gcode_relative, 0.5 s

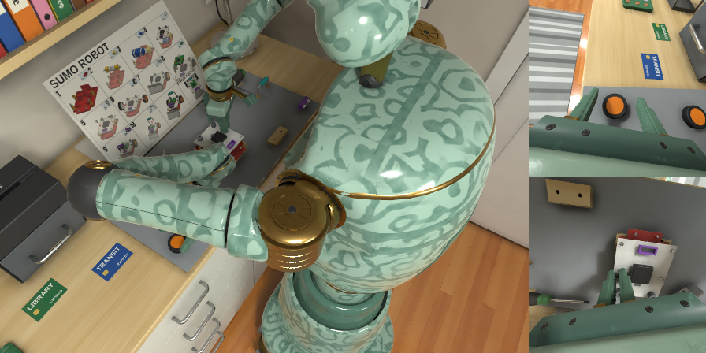R 455 -74 83, -1 0 -100, -36 93 0, 8. L 361 252 55, 12 70 -70, 98 -18 -1, 66. Base. Camera -42 491 897, 31 -49 -82, -84 -55 1

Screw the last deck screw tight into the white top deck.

T1 G91 G1 X0.0 Y0.0 Z0.0 A-0.3 B-0.2 C-55.7 S0.0
